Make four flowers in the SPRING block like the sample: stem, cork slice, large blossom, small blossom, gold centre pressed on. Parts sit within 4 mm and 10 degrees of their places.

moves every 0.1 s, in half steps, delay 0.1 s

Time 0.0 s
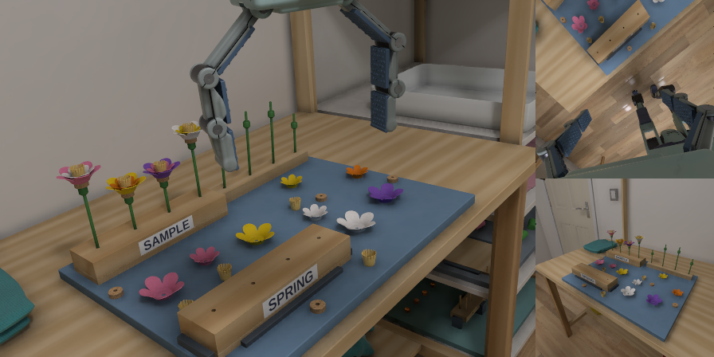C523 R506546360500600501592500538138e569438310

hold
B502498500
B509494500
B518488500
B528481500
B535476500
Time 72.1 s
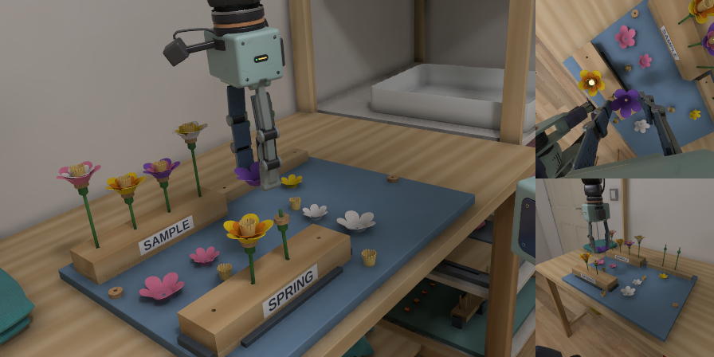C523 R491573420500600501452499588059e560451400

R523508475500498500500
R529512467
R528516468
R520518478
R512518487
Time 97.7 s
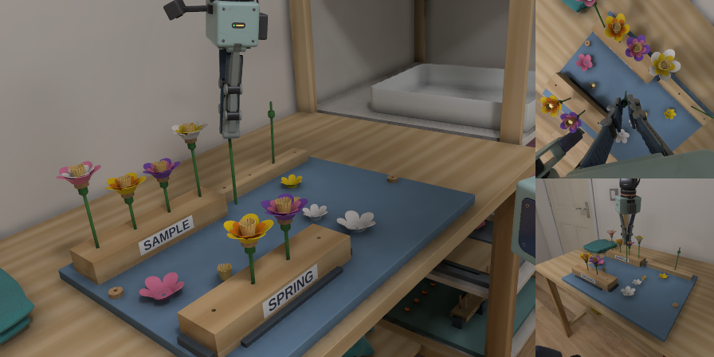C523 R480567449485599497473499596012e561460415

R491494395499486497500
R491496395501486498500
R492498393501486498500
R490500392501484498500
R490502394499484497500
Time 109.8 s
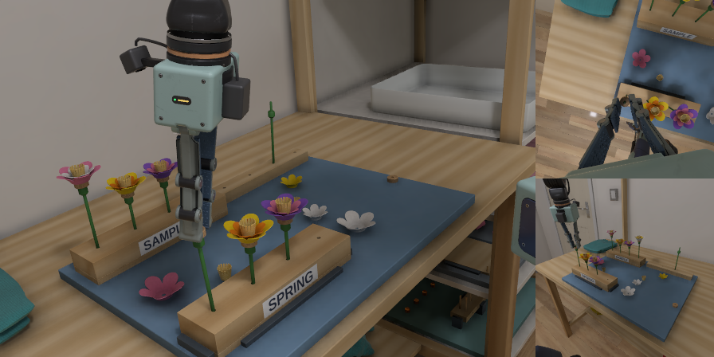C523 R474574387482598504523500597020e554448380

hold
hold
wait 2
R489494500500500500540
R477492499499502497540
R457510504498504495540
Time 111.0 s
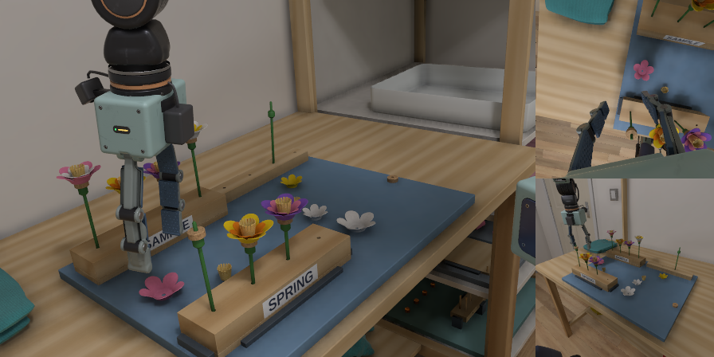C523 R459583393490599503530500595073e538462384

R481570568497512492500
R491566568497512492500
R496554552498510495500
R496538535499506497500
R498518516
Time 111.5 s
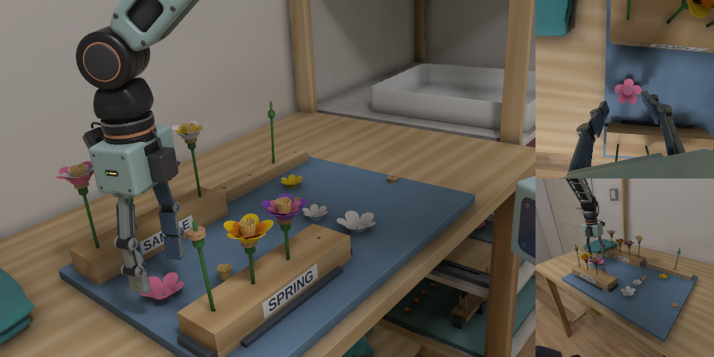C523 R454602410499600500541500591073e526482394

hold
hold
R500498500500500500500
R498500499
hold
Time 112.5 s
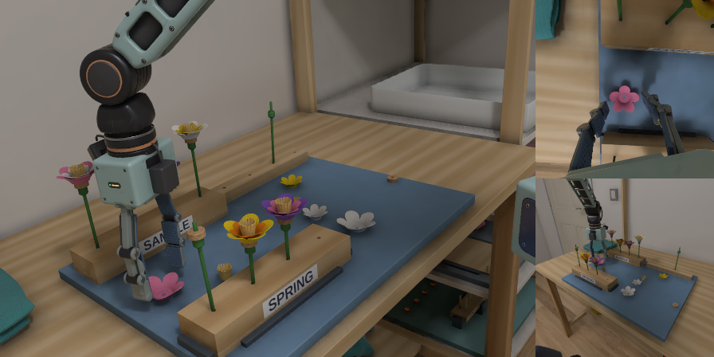C523 R453607412500600500542500591073e524486396

hold
R500502500
hold
hold
R500500500500500500486
hold
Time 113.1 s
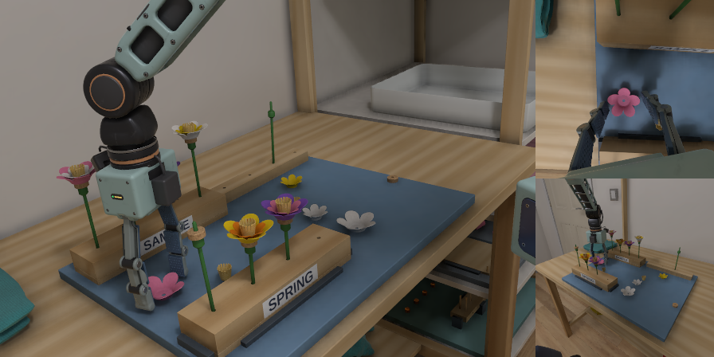C523 R453610412500600500542500591073e523488396

hold
hold
hold
hold
R501480498500498500500
R505458493500496500500
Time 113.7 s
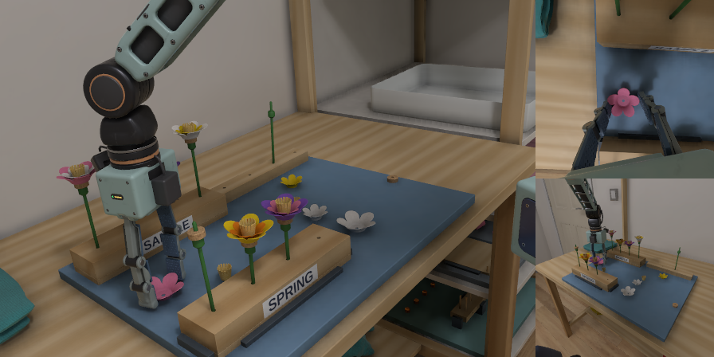C523 R453610412500600500542500591059e523488396

R510432487500492500500
R517418479500486500500
R521408474500482500500
R525408471500482500500
R526410469501482498500
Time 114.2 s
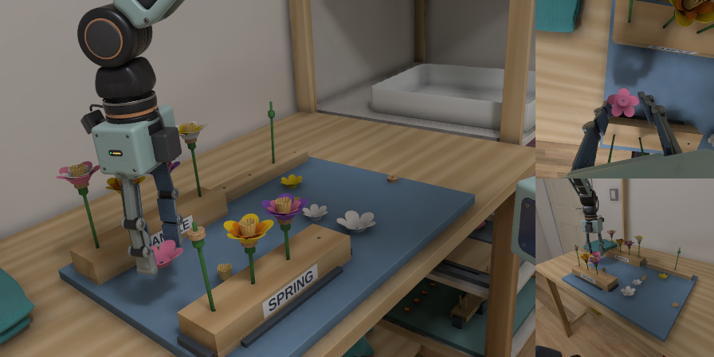C523 R456592408499600500533500594059e531474394

R526412469499482497500
R525414465499482497500
R527424466499484497500
R525446467500486500500
R521468474500490500500
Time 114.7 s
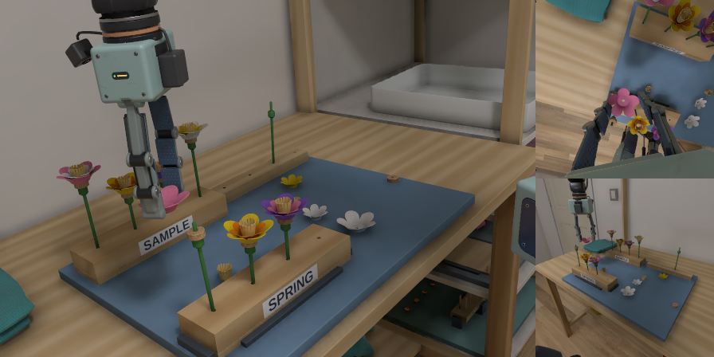C523 R463568399499600500517500599059e542459388

R512488486
hold
hold
hold
R509502489
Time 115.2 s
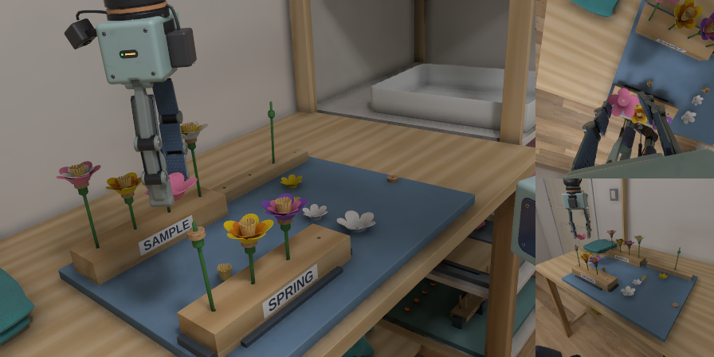C523 R466564396499600500513500599059e546456387

R520504478
R527506472
R527508470
R521510476
R515512485
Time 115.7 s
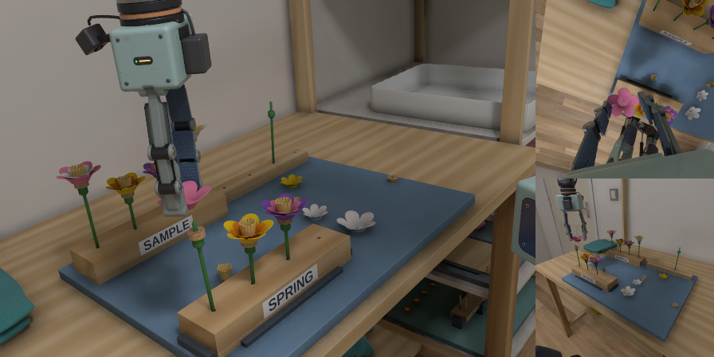C523 R471565390499600500513500599059e549453384

R507512494
R503510499
R500510500
R500512500
R500512500
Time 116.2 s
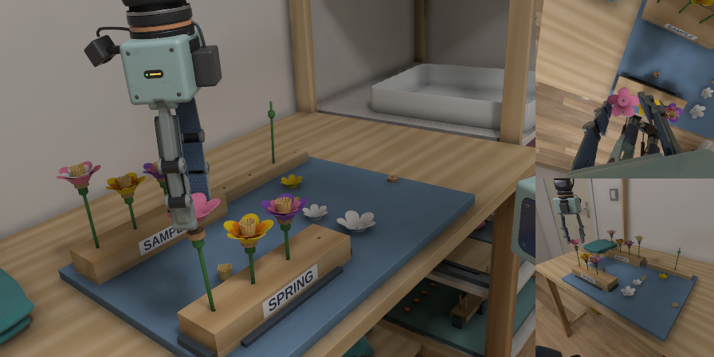C523 R473568388499600500513500599059e549452384

R502512501
R502510501
R500510500
R501506498
hold
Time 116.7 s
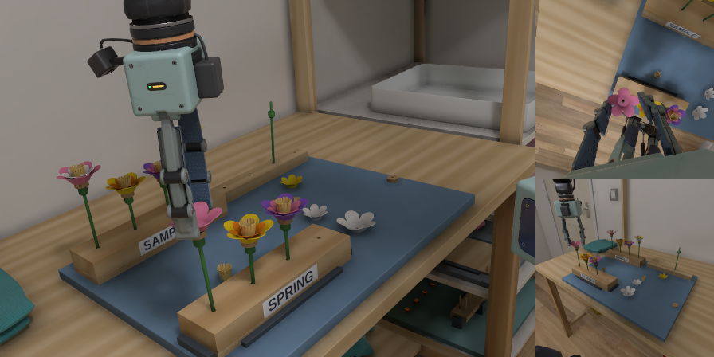C523 R473571388499600500513500599059e548453384

hold
hold
hold
R500500500500500500509
hold
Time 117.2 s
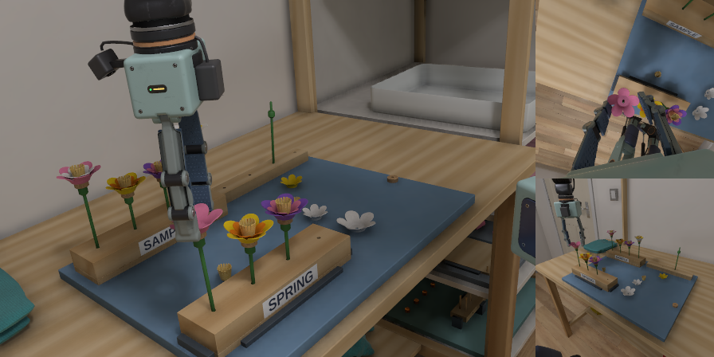C523 R473572388499600500513500599059e548453384

hold
hold
hold
hold
R499480502
R500460504
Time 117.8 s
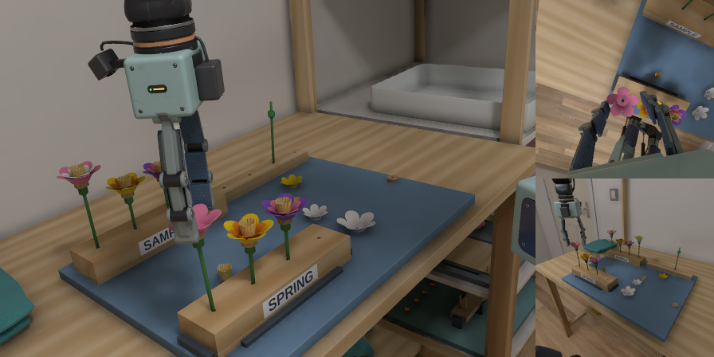C523 R473572388499600500513500599068e548453384

R501454520500506500500
R502464538500514500500
R506484563500520500500
R513502583498524499500
R520516593498526499500
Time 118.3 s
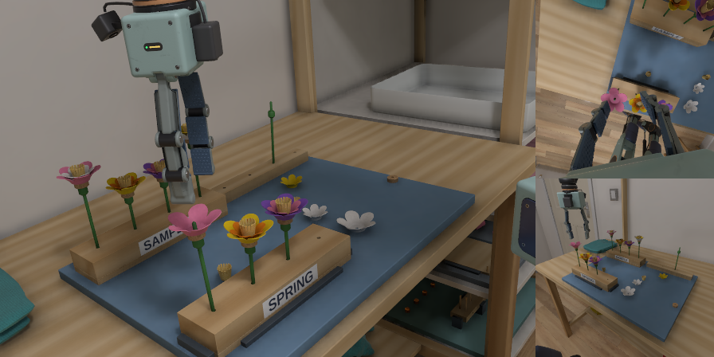C523 R474563396499600500521500598068e552451385

R525526592500528500500
R529534588502528501500
R533540587500526500500
R538544585500526500500
R542544582500528500500
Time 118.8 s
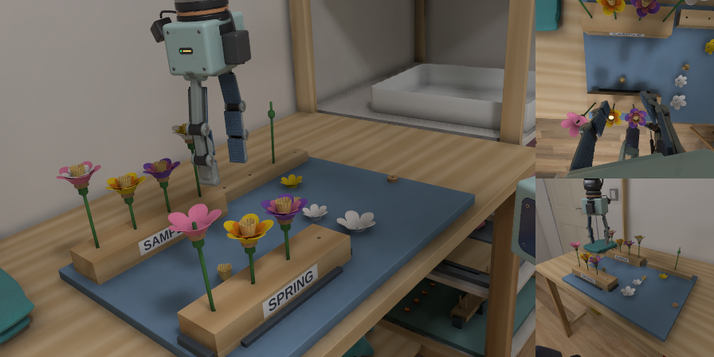C523 R481570421499600500545501589068e552454394

R545546575500528500500
R548548572502528501500
R551552571503528499500
R551552566500526500500
R552556563500526500500
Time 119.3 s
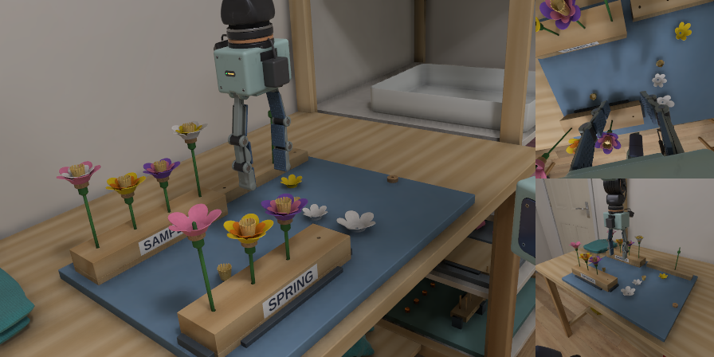C523 R494583442499600500567501574068e553458404

R555558560500526500500
R552558552502526501500
R546560545502524501500
R533552531500518500500
R519540521501514498500
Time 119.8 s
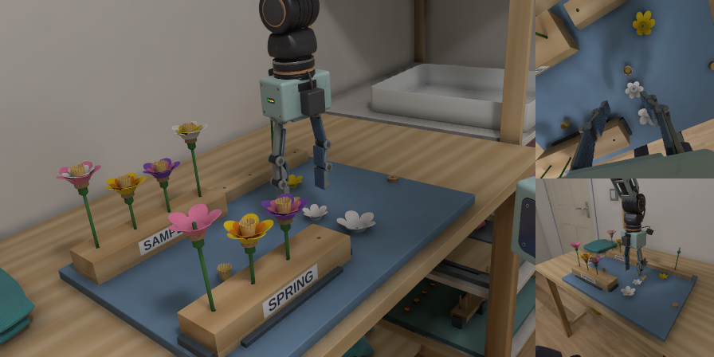C523 R508599456499600500583501556068e553465414

R507520509
hold
hold
hold
R503508503500500500490
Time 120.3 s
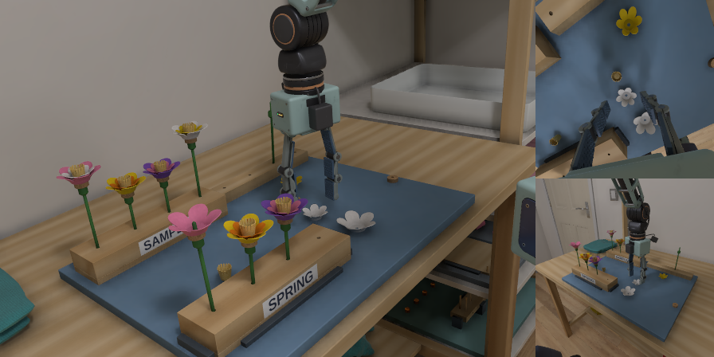C523 R511605459500600500586500551068e552468417

R506516507502502501500
R504520506
R501516503500500500500
R500508500
hold
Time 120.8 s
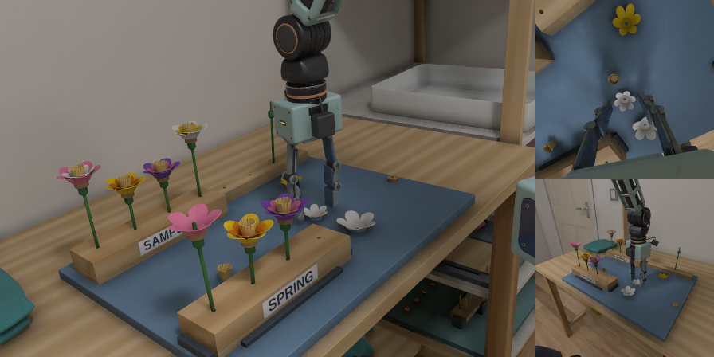C523 R512609460500600500586500550058e551470419

hold
hold
R500500500500500500488
hold
hold
hold
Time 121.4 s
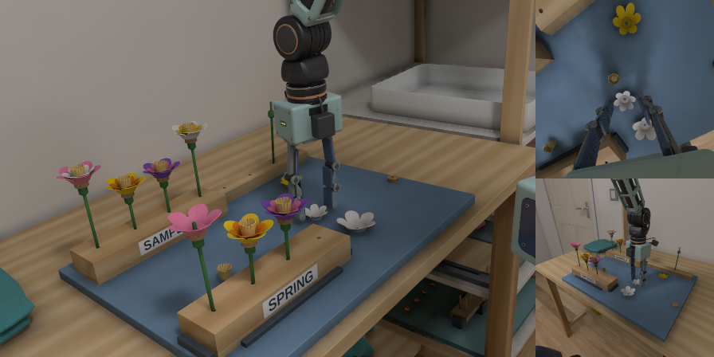C523 R512609460500600500586500550048e551470419

hold
hold
R499480497
R496460494500502500500
R491438481500504500500
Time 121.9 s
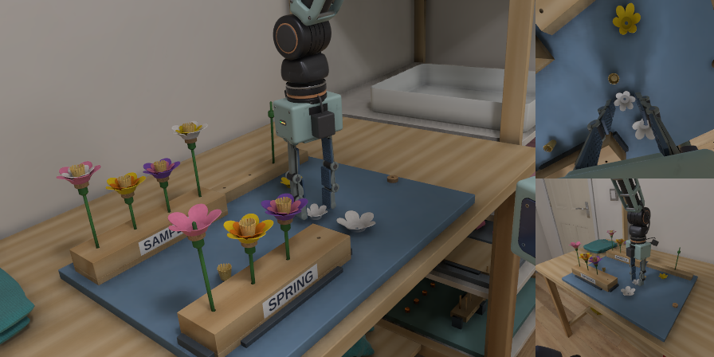C523 R512607460500600500586500550046e551469418

R484430465500506500500
R475428451500506500500
R471430440500508500500
R467438432498508499500
R466444430498506499500
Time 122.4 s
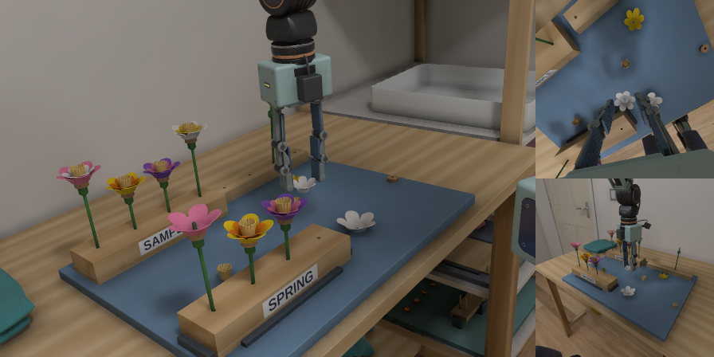C523 R506589450499600501589501545046e555458406

R465450427498506499500
R462450424500508500500
R461454421500508500500
R459458420498508499500
R459462420498508499500
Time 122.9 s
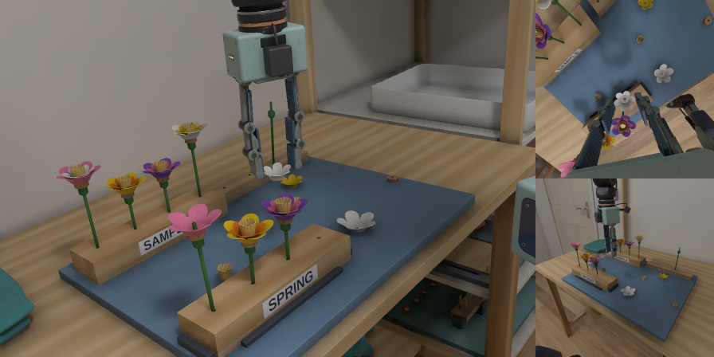C523 R496575429499600501592501539046e556450392

R459466420500506500500
R458466418500506500500
R458470418498508499500
R461478421498508499500e489500463
R463484426500506500500
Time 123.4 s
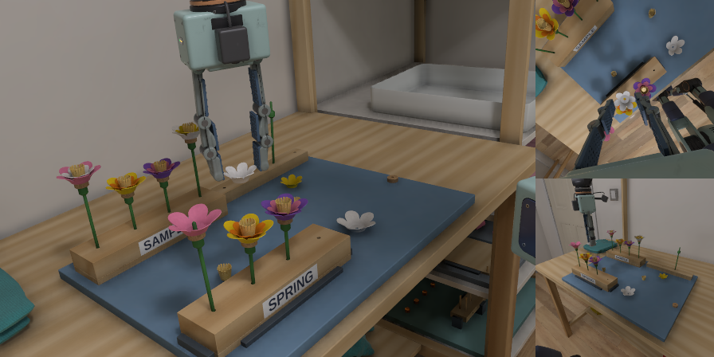C523 R485565407499600501595500532046e556448381

R472490441500504500500
R480496459
R489500480
hold
hold
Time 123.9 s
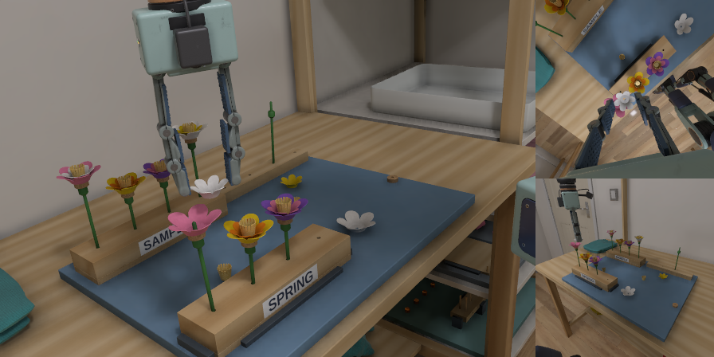C523 R478563393500600501596500529046e553449375

hold
hold
R489504485500502500500
R478508469
R475514466500502500500
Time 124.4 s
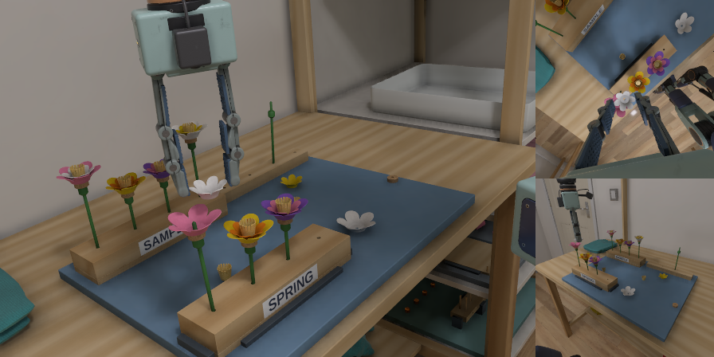C523 R477563392500600500596500529046e553449375

R483516478
R491514490
R497510497
R501512498
R500514500
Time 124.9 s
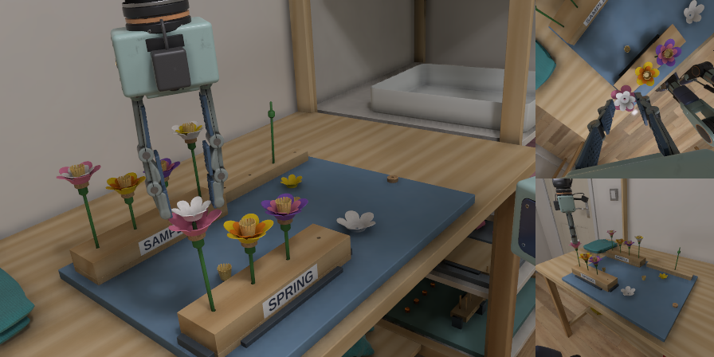C523 R473566387500600501596500528046e549451374

hold
R500502500
hold
hold
R500500500500500500509
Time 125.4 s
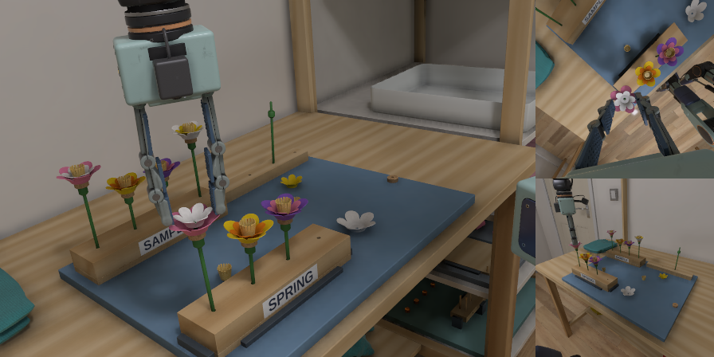C523 R473568387500600500596500528046e548452374

hold
hold
hold
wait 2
R501486507
R501474520500498500500
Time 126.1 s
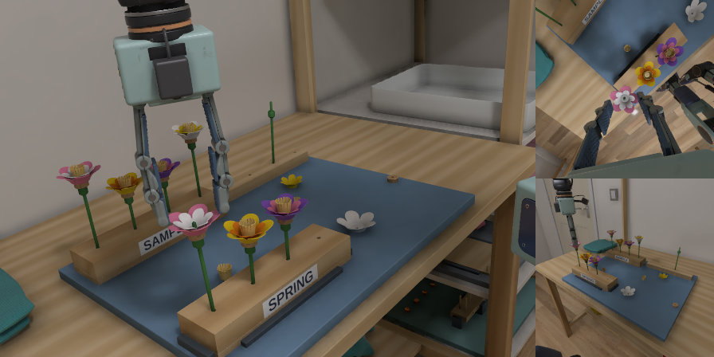C523 R473568387500600500596500528055e548452374

R501478544500490500500
R502494568500482500500
R504518584500476500500
R505536588500474500500
R504560580500472500500
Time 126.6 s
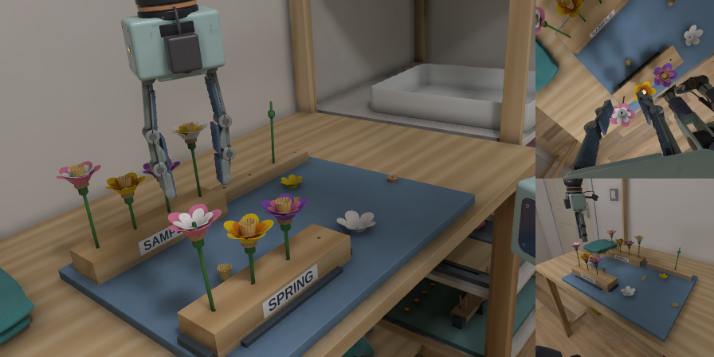C523 R474566401499600500592500539055e549452380

R501578565500472500500
R501590546502474501500
R501594533502474501500
R502594520502474501500
R499590513499476502500
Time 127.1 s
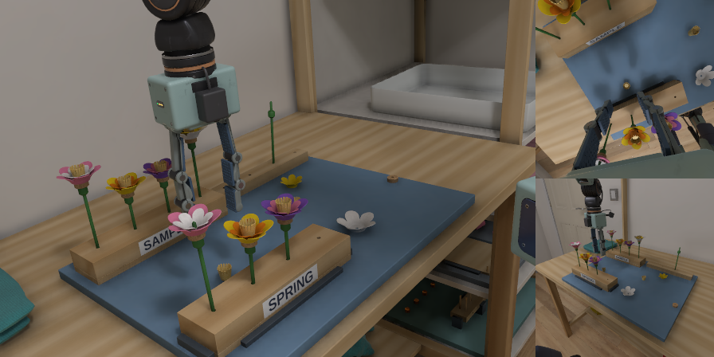C523 R475587417500600500579500561055e540462392

R500572504499482502500
R499550502502486501500
R500524500
R500506500
hold
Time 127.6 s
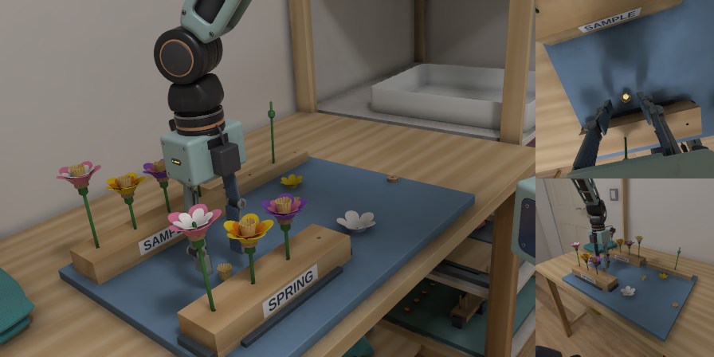C523 R475604418500600501568500573055e534471396

hold
R499510502500500500481
R500518504
R502520505
R501514503
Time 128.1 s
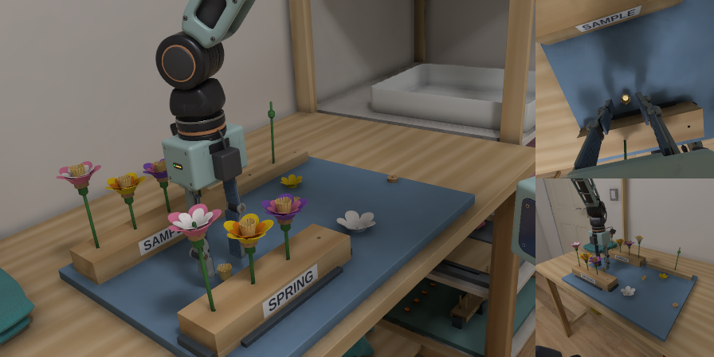C523 R475606419499600501568500573044e534472397

R500508500
hold
hold
R500500500498500499482
hold
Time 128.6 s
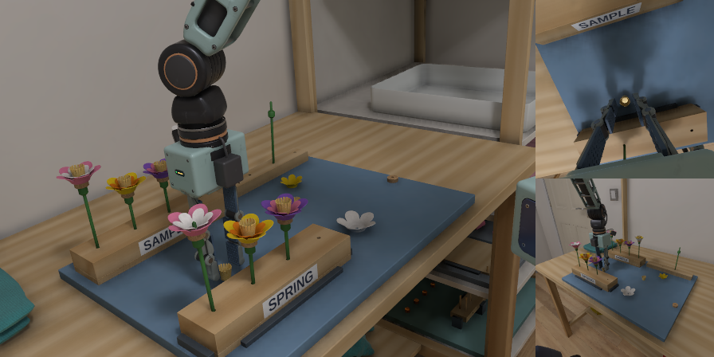C523 R475608419499600501568500573036e533473397

hold
hold
R500496500
R501478498
R500454496502500501500
